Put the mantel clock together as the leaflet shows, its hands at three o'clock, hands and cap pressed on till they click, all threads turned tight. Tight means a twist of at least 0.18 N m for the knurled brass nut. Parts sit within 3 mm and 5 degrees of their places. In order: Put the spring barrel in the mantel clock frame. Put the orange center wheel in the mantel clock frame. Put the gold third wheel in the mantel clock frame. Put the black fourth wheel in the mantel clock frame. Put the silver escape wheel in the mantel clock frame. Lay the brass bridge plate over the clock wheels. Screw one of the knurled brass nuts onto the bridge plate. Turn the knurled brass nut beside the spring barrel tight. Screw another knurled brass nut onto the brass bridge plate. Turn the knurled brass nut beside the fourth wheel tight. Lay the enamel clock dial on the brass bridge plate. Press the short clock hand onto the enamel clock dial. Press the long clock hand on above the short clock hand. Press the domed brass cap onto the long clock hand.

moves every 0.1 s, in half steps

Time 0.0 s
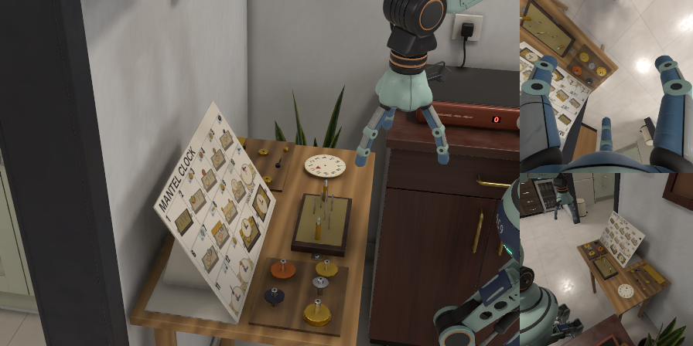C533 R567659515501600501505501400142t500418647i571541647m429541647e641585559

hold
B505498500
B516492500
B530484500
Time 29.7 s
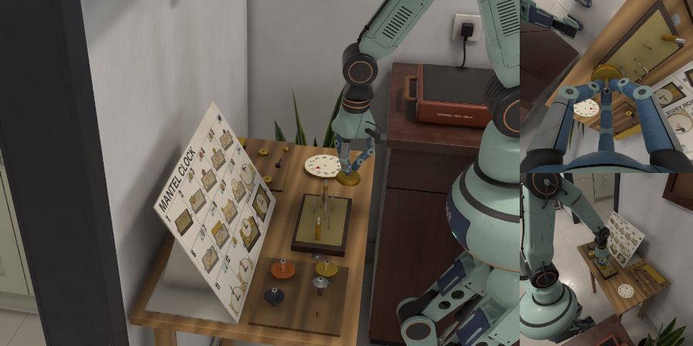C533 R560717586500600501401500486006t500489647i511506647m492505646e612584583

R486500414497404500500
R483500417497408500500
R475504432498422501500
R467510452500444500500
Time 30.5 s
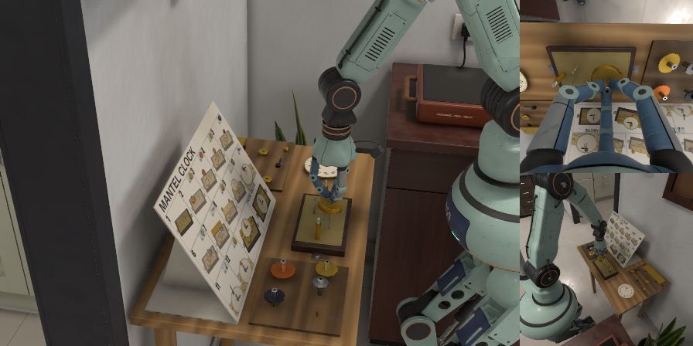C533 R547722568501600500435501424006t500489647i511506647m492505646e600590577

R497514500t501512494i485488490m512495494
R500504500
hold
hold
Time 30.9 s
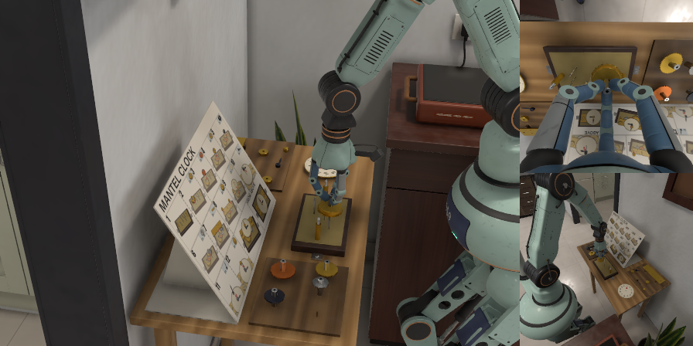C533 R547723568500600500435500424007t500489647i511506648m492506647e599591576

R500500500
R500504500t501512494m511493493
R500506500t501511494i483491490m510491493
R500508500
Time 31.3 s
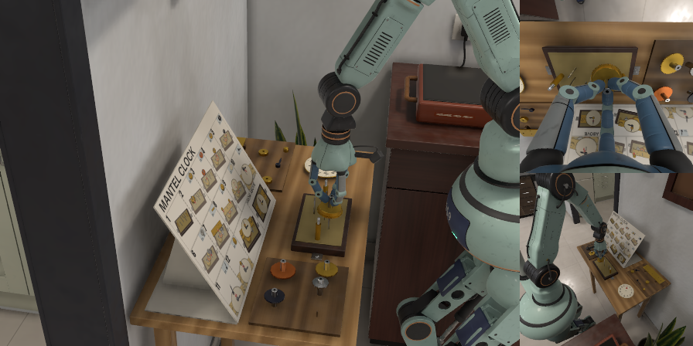C533 R547724568500600500435500424006t500489647i512504647m492507647e598591576

R500510500
R500510500
R498508501t501511494i482492489m510491493
R498510501t501511494
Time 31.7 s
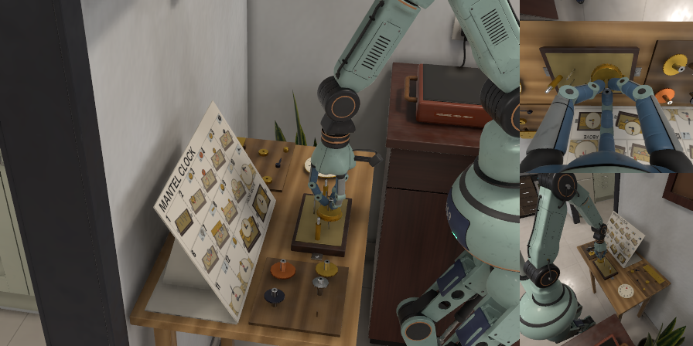C533 R547727568500600500435500424006t500489647i511505647m492506647e596592576

R498510501t501511494
R500510500t501511494
R500508500t501512494
R498508501t501512494
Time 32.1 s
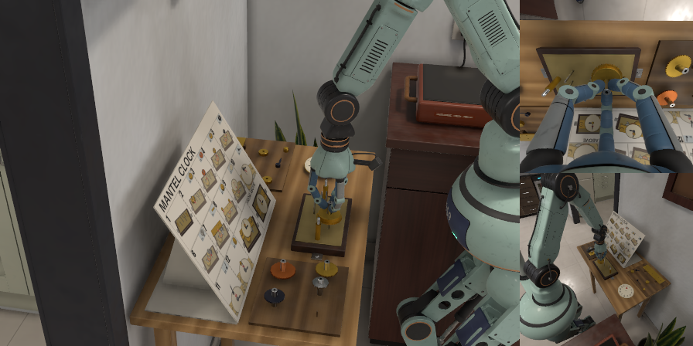C533 R547729568500600500435500424006t500489647i511505647m491506647e595593576

R498510501t501512494i483492490m511491492
R498510501t501511494
R498510501t501511494
R500498500t501511494m511491493
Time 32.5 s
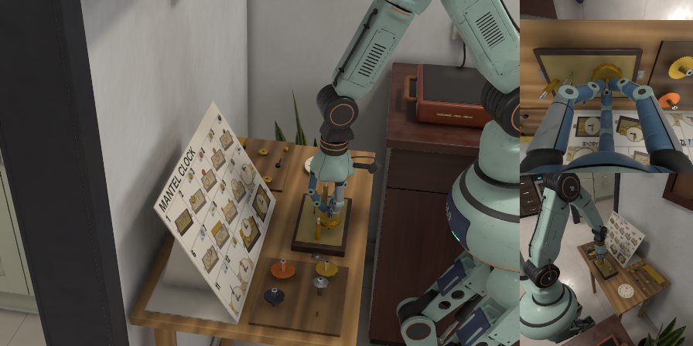C533 R547731568500600500435500424006t500489647i511506647m491505646e593594576

Rt501511494
Rt501512494
Rt501512494
Rt501512494
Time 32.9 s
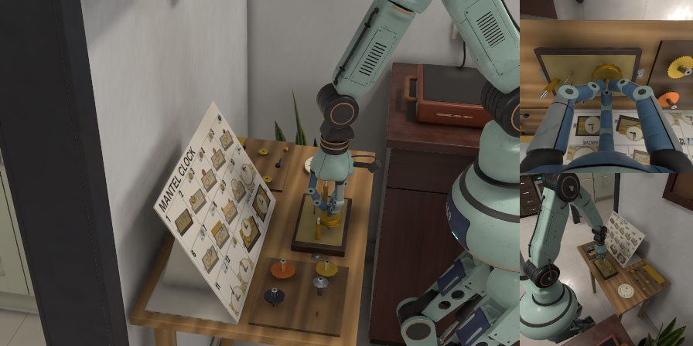C533 R547730568500600500435500424006t500489647i510506647m491505647e593594576

Rt501512494
R498500501t501512494
R498502501t501511494
R498506501t502511494
R498510501t502511494
R498512501t502511494
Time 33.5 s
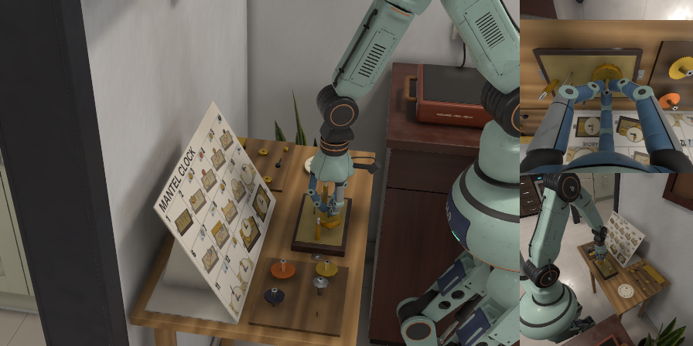C533 R547731568500600500435500424006t500489646i510506647m491505647e592595576

R498510501t502511494i484491490
R498510501t502511494
R498512501t502511494
R498512501t502511494
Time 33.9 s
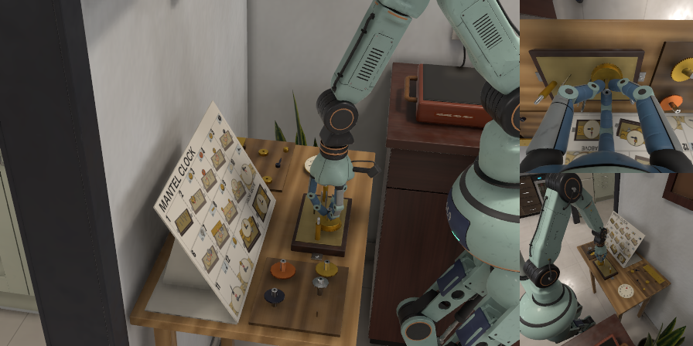C533 R547734568500600500435500424006t500489646i511506647m491505647e590596575

R498510501t502511494
R498510501t502511494
R498510501t502511494
R498510501t502511494
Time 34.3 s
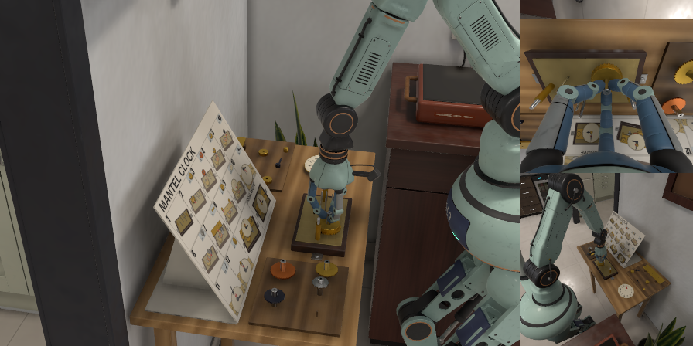C533 R547736568500600500435500424006t500489646i511506647m491505647e589597575

Rt502511494
Rt502511494
Rt502511494
Rt502511494
Rt501509496i487493493m509493495
Rt500504498i495497497m503497498
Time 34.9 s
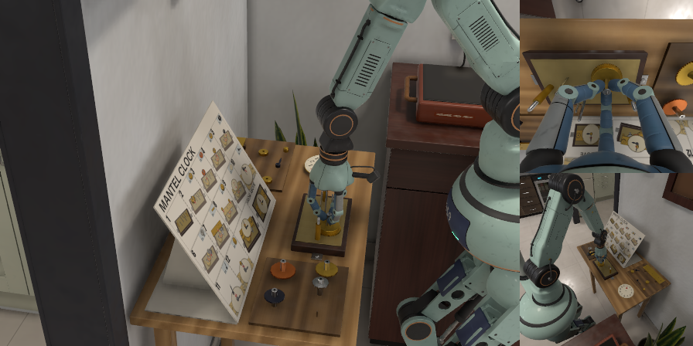C533 R547737568500600500435500424007t500489646i511506647m491505647e588598575

Rt500499500i501500500m499500500
R498498501t500497500i502501500m497502500
R498496501t500496500i503502500m496502500
R500486500
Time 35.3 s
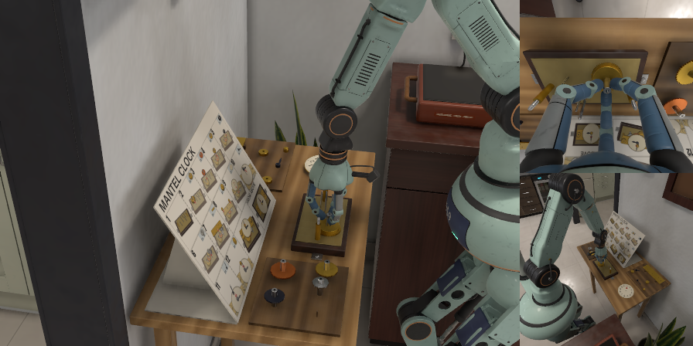C533 R547736568500600500435500424013t500486647i514507648m489506647e588597575

R500470500i501501499
R502442499m498501500
R499420496t500497500i503502500m496503500
R477436470500496500500t500496500i503502500
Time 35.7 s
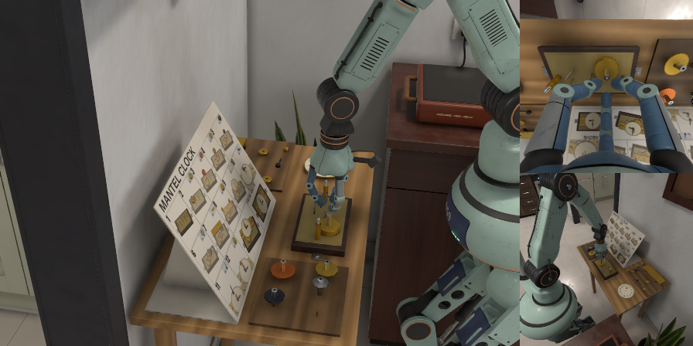C533 R547724568500600500435500424018t500483647i515509647m486508647e598591576

R452474438500492500500m497502500
R435500419499490498500
R432510416499490498500
R432514416500490500500
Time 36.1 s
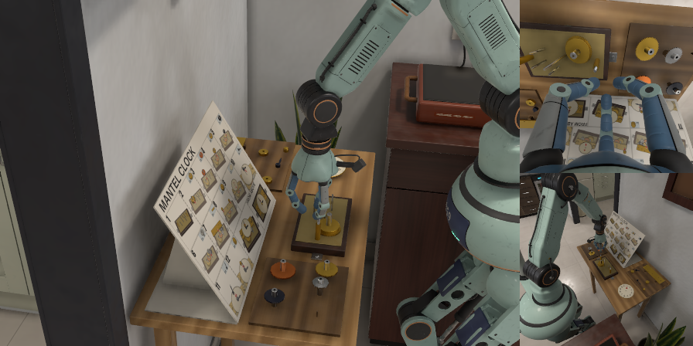C533 R534722552501600500440500420024t500480647i517510647m483510647e591596570

R434514417498490501500
R438520419498490501500
R444526429498492501500
R465530456498494501500
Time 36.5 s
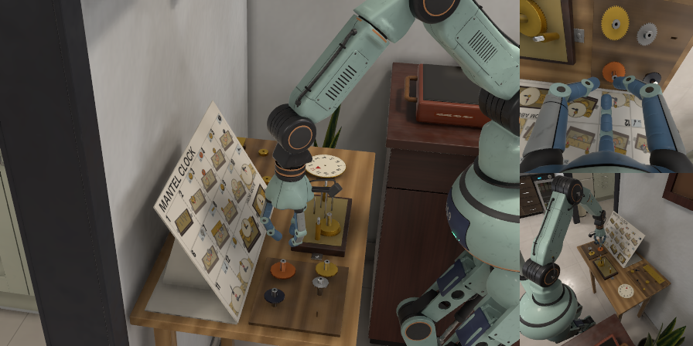C533 R521726535501600500446501416024t500480647i518510647m483510647e581606561

R486532483
R496520495
hold
R500500500
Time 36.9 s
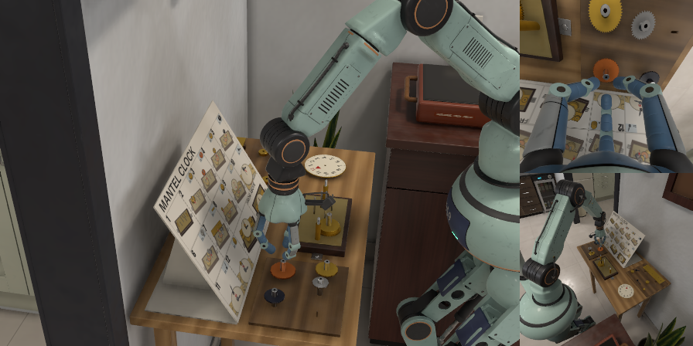C533 R519731533500600500447500415024t500480647i518510647m483510647e578610559

hold
R501502502
R503510500
R504520502
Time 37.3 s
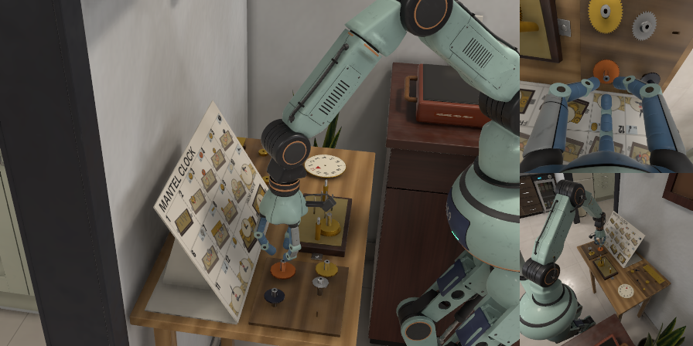C533 R519732533500600500447500415024t500480647i518510647m483510647e578610559

R504528502
R503532500t500505500i495497500m505497500
R502530499
R500524500t500505500i495497500m505497500
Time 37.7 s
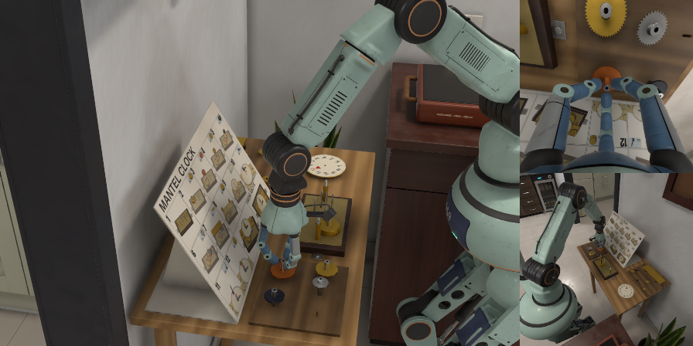C533 R520739533500600500447500415016t500484647i514508647m487508647e576613558

R500514500t500505500i495497500m505497500
Rt500505500i495497500m505497500
Rt500505500i494497500m505497500
Rt500502499i496498498m504498498
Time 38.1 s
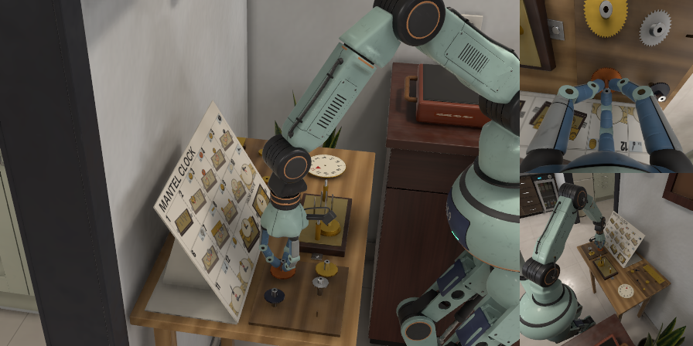C533 R520740533500600500447500415009t500488648i511506649m490506648e575614558

Rt500506496i491495494m509495494
Rt500510494i486492490m514492490
Rt500511494i485492491m514492491
Ri486492491
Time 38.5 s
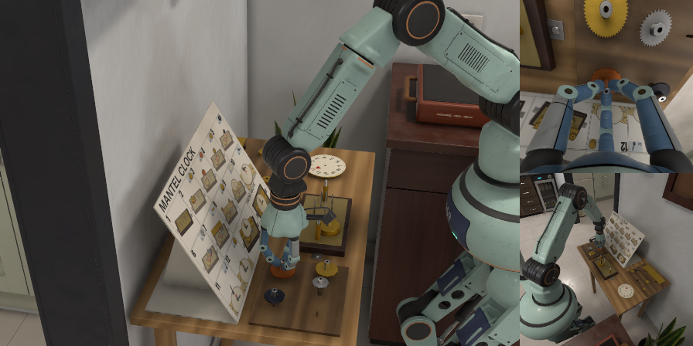C533 R520740533500600500447500415006t500488646i510506647m491505647e575614558

R500498500
R500488500
R500472500
R500452500
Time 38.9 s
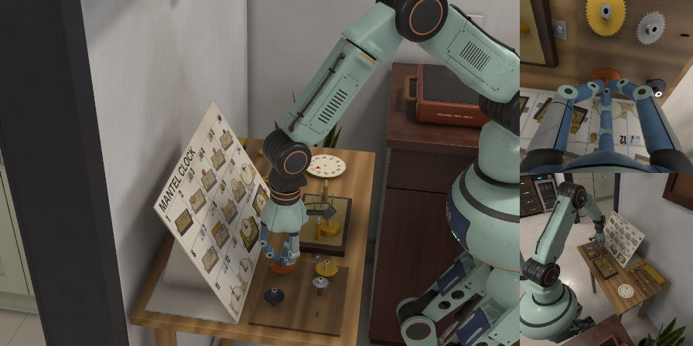C533 R520736533500600500447500415006t500488646i510506647m491505647e576612558

R501434502
R506416510
R515408524
R531424548502494499500
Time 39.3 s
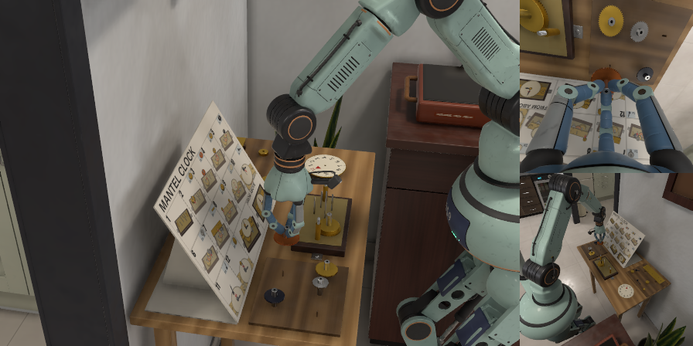C533 R522718537500600500447499415006t500489646i510506647m491505647e584603562

R543448571502488499500
R550474586500486500500
R553492592500488500500
R553500592502488499500
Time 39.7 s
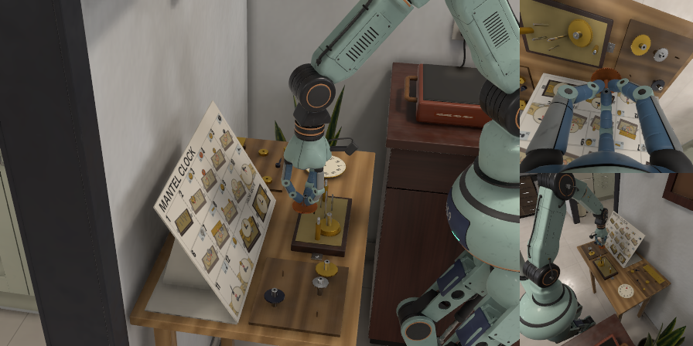C533 R533713555499600499456499410006t500488646i510506647m491505647e595593572

R553502592502488499500
R553502589502490499500
R549500582502490499500
R534504558502492499500
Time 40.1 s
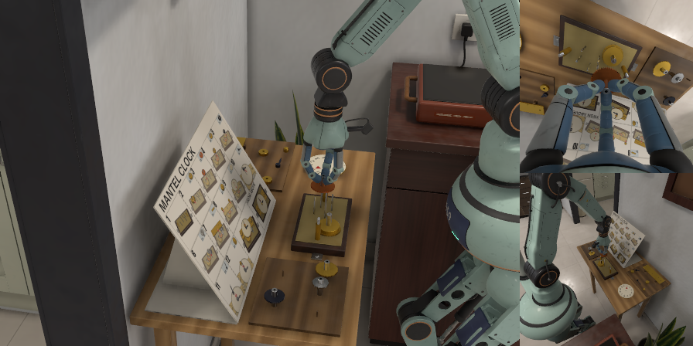C533 R544713574500600499463499407006t500488646i510506647m491505647e604588579

R520508536503494500500
R509506516
R504500505502500499500
hold
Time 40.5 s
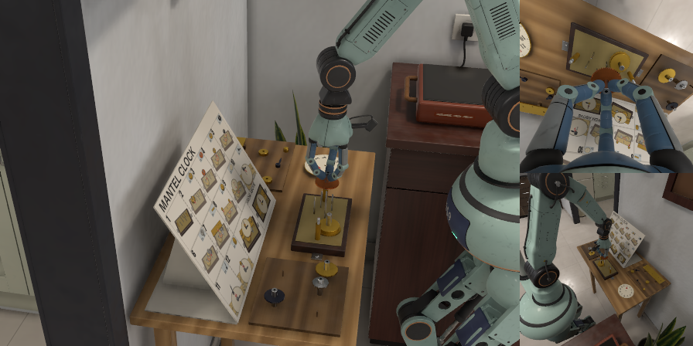C533 R546714577500600500464500407006t500488646i510506647m491505647e605587580

Ri487491492
hold
R499504498
R500508497
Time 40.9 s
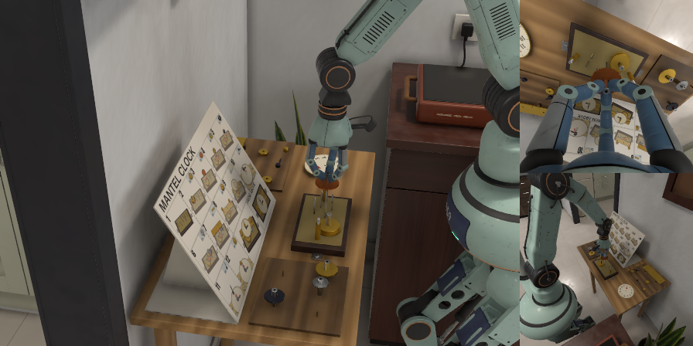C533 R546715577500600500464500407006t500488646i510505647m491505646e605588580

R502508499
R500508500
R500508500
R500508500
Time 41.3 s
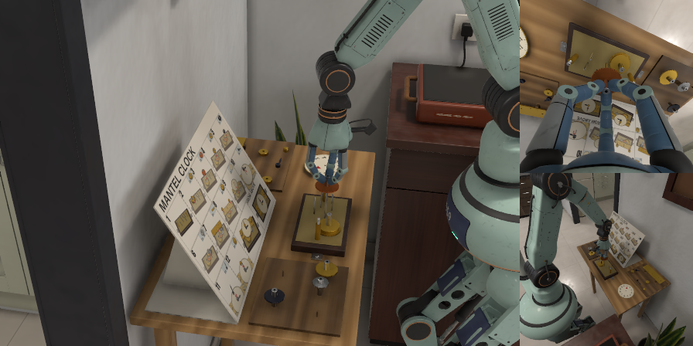C533 R546717576500600500464500407006t500488646i510505647m491505646e603588580

R500510500
R500510500
hold
hold
hold
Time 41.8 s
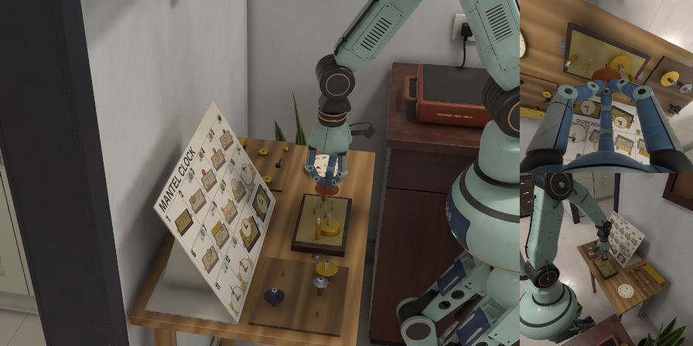C533 R546718576500600500464500407006t500488646i510505647m491505646e602589580

R500510500
R500524500
R500538500
R500548500
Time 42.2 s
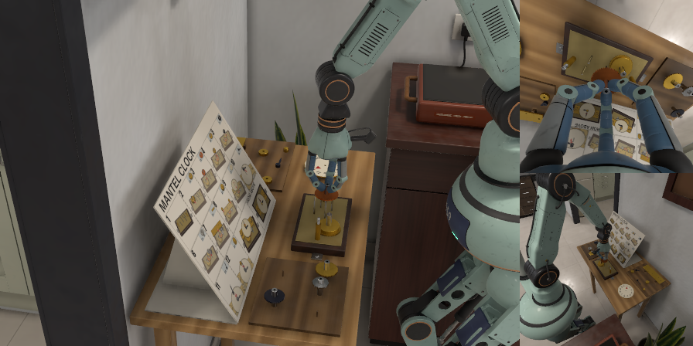C533 R546723576500600500464500407006t500488646i510505647m491505647e598591579

R500554500
R500552500
R500542500
R500530500
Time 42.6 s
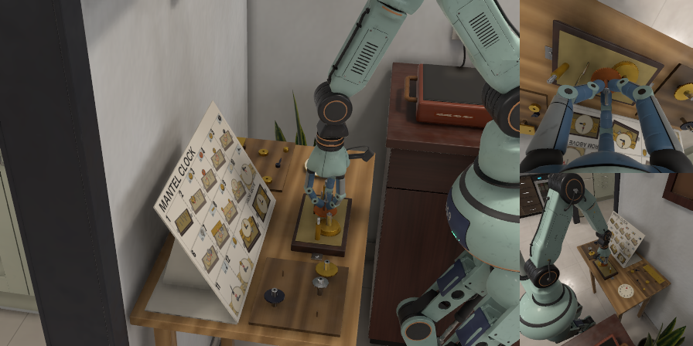C533 R546734576500600500464500407006t500488646i510505647m491505646e590596579

R500516500
hold
hold
Rt500508496i490494494m510495494
Rt500503498i496498498m503498498
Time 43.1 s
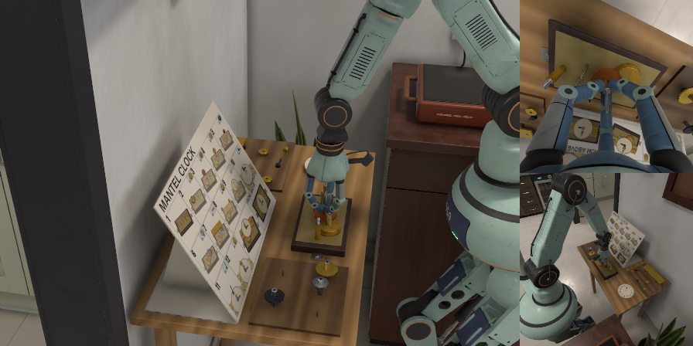C533 R546736576500600500464500407007t500488646i510505647m491505647e588597579

Rt500499500i501500500m499500500
R500496500t500497500i503501500m497501500
R500484500t500496500i503502500m497502500
R500468500
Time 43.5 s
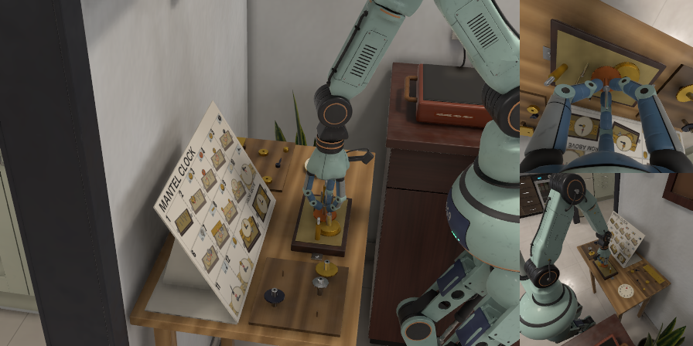C533 R546734576500600500464500407014t500485646i513507647m488507647e589596579

R500440500t500499500i502501500m498502500
R501422492500502500500t500496500i504503500m495503500
R497444457500514500500
R495476420500526500500m497502500
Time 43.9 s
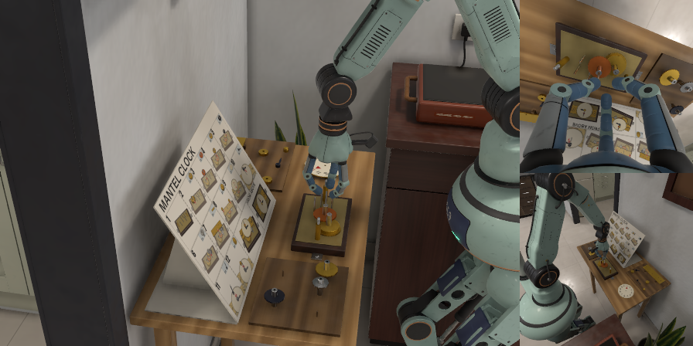C533 R546721570500600500458500409022t500481646i516509647m483509647e599590578

R492500399499534498500
R491510392499536498500
R492516393499536498500
R492516393497536500500
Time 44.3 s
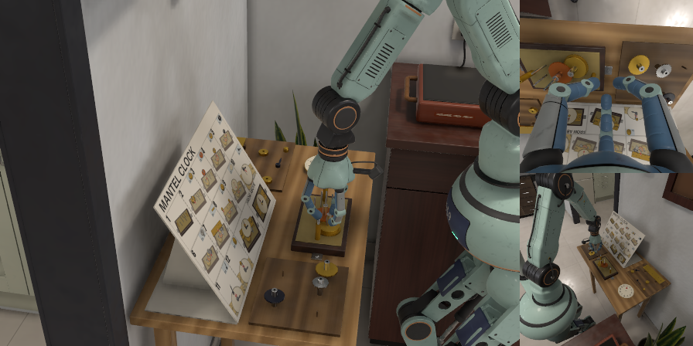C533 R544723547500600501435501424024t500480646i517510647m483510647e596593569

R493522400497534500500
R495528417497530500500
R497532447497522500500
R497532479498512501500
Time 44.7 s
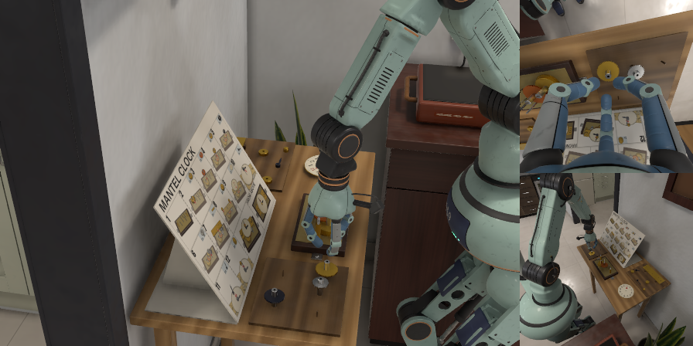C533 R543729533500600500422500438024t500480646i517510647m483510647e591598561

R499520496
R500506500
hold
hold
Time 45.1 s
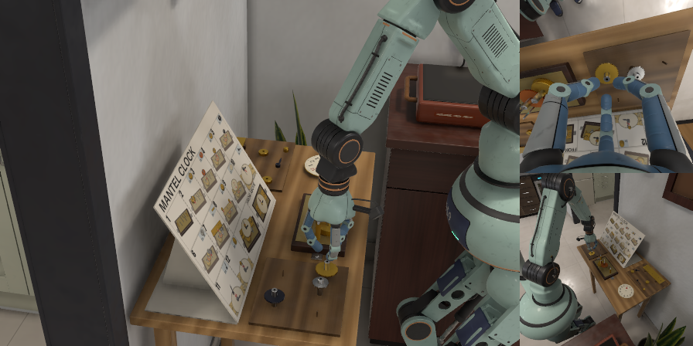C533 R543731532500600500421500439024t500480646i517510647m483510647e590600560

R500510500
R500522500
R500530500
R500534500t500505500i495497500m505497500
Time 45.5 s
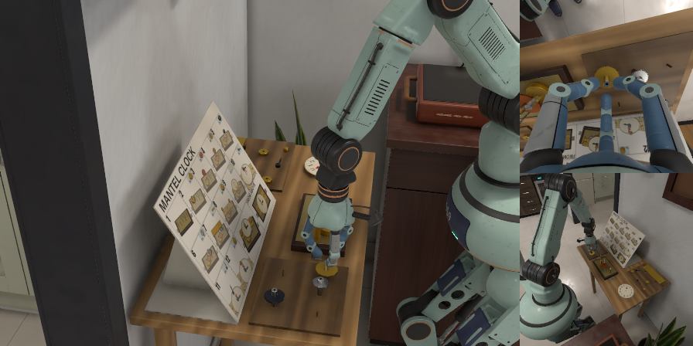C533 R543736532500600500421500439024t500480646i517510647m483510647e587602558

R499530498
R500522500t500505500i495497500
R500512500t500505500i495497499m505497499
Rt500505500i495497500m505497500
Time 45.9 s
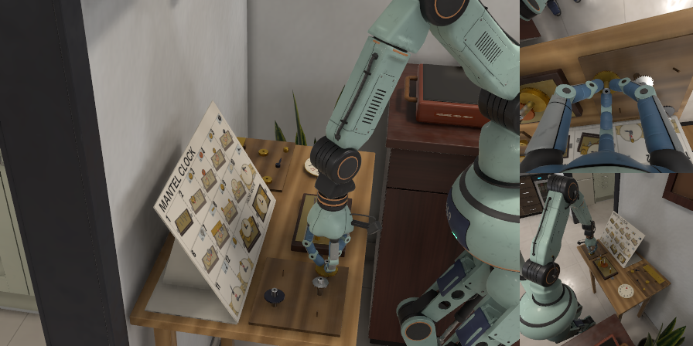C533 R543740532500600500421500439010t500487647i511507647m489507647e584605557

R500500500t500505500i495497500
Rt500502499i497498498m503498498
Rt500505497i491495494m508495495
Rt500509494i487492490m513493491
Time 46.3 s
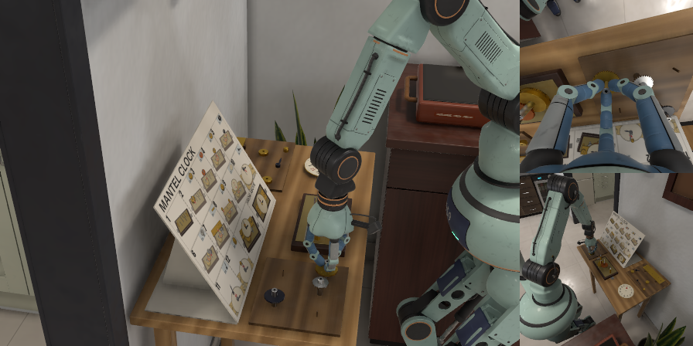C533 R543740532500600500421500439008t500488647i510506647m490506647e585605557

Rt500511494i486492491
Ri488493492
R500496500t500510495
R500484500
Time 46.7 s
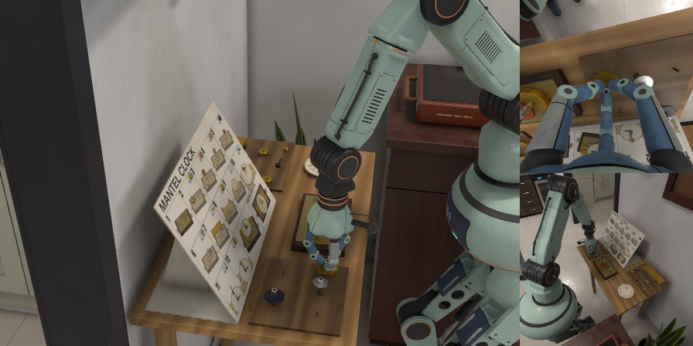C533 R543739532500600500421500439007t500488646i510505646m490505646e585604557

R500470500
R500448500
R500426503
R500412516
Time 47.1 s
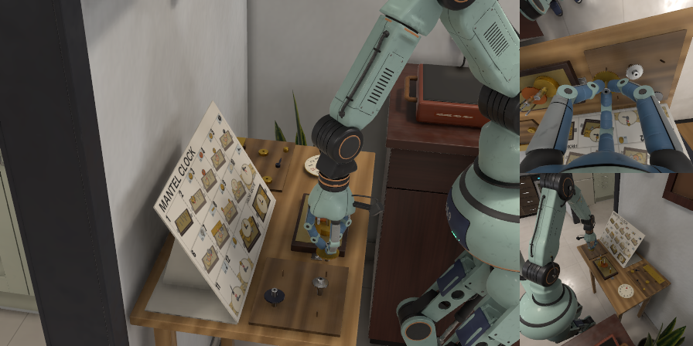C533 R543726533499600500421499438007t500488646i510505646m490505646e591599560

R499410533502502499500
R497428558500516497500
R494454579499530498500
R494478597500536500500
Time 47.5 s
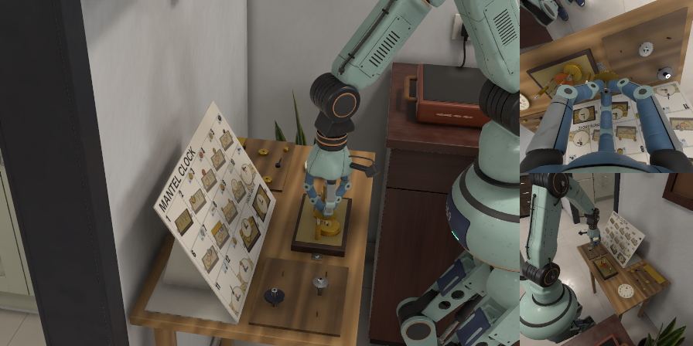C533 R542713547500600499413499451007t500488646i510505646m491505646e600591569

R495492607502536499500
R495500610502534499500
R495502610503534500500
R494506606503532500500
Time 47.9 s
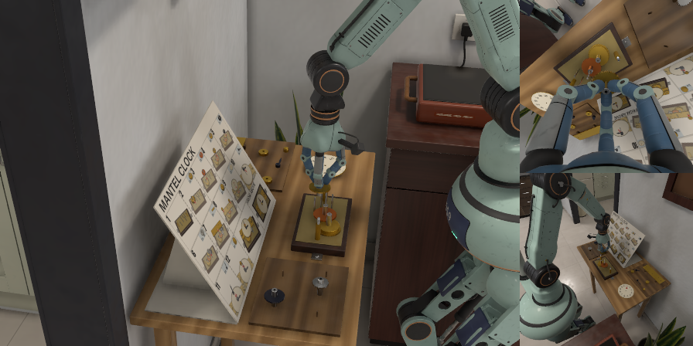C533 R541713571500600500403500475007t500488646i510505646m491505646e602589577

R494512595501530502500
R497528564500524500500
R498540534502516499500
R499542511503510500500
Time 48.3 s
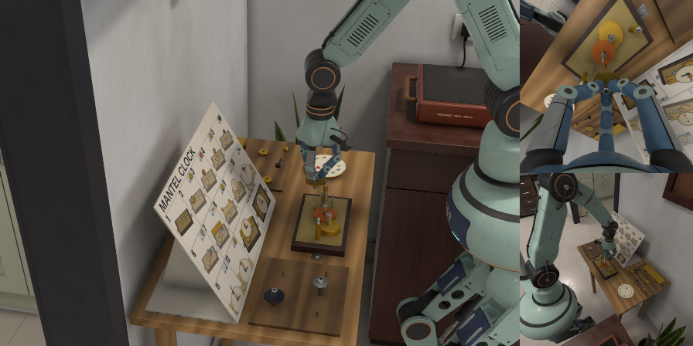C533 R540719582500600499400500491007t500488646i510505646m491505646e598591582

R500534503503506500500
R500520500
hold
hold
hold
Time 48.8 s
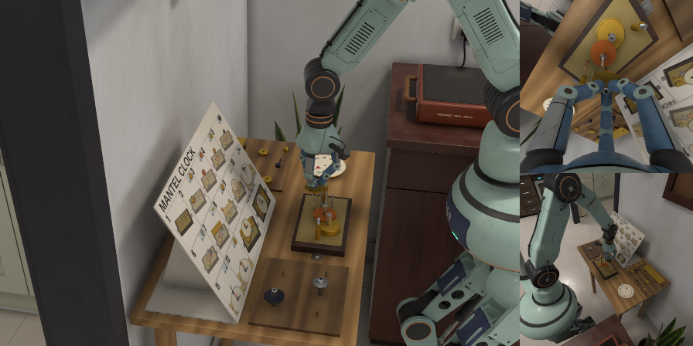C533 R540723583500600500400500493007t500488646i510505646m491505646e595593582

R500502500i488494493m511492493
R502506499
R503508500
R500508500
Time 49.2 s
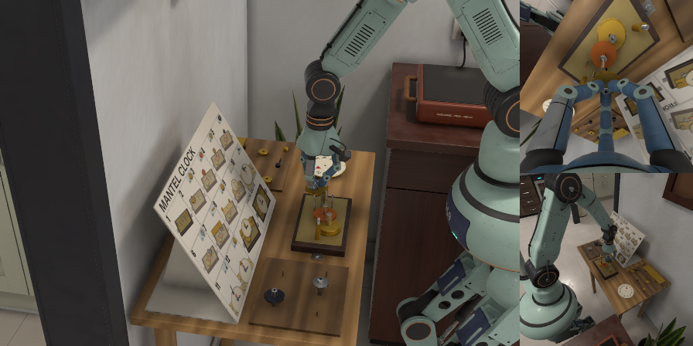C533 R540724583500600500400500492007t500488646i510506646m490505646e594593582

R500510500
R500510500
R500510500
R500510500
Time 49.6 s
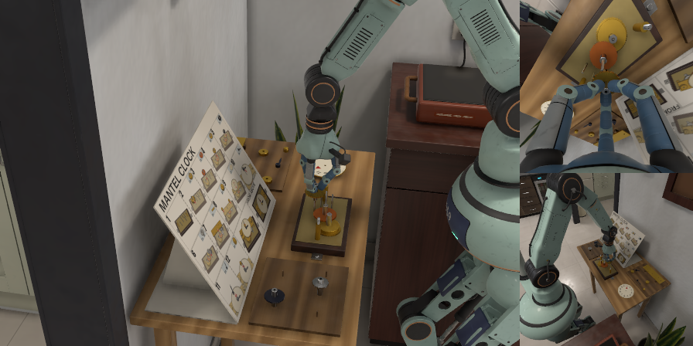C533 R540726583500600500400500492007t500488646i510506646m490505646e593594582

R500510500
R499510498m512494493
R499510498
R500510500
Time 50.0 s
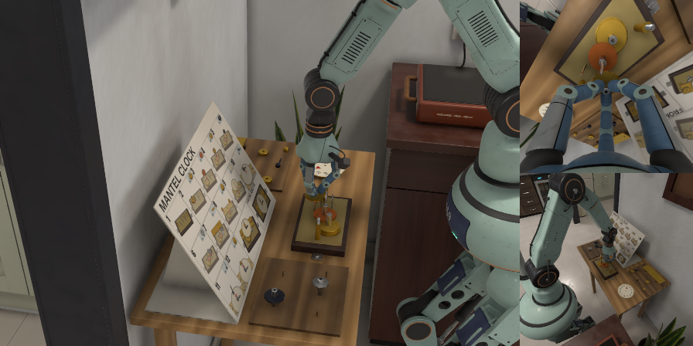C533 R540729582500600500400500492007t500488646i510506646m490505646e591595581

R500510500
R500510500
R500510500
R500510500
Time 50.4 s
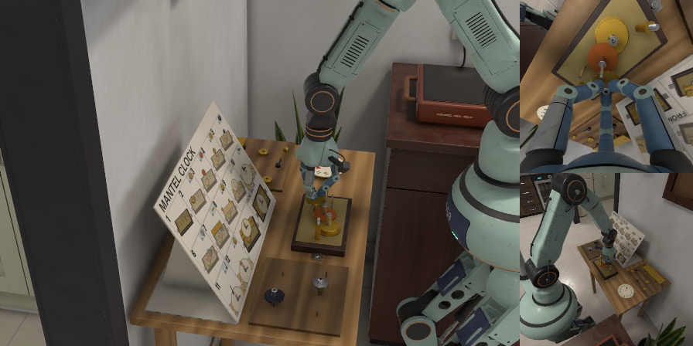C533 R540731582500600500400500492007t500488646i510506646m490505646e590596581

R500510500i489493494
R500510500
R500510500
R500510500
